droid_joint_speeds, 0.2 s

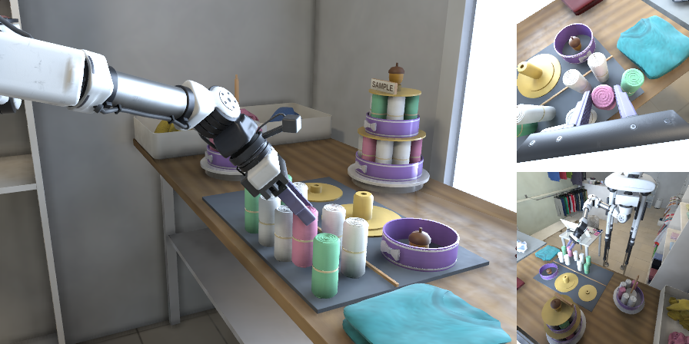R joints 112 103 -103 122 -126 50 69, 599 -424 128, 50 -43 -75, -64 -77 1, 40. Torso joints 646. Base. Camera 33 -964 449, 62 72 -31, 76 -65 0

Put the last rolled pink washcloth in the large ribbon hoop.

[0.06, 0.32, 0.46, 0.03, 0.64, 0.15, -0.21, 0.73, -0.001, 0.000, 0.000, 0.00]
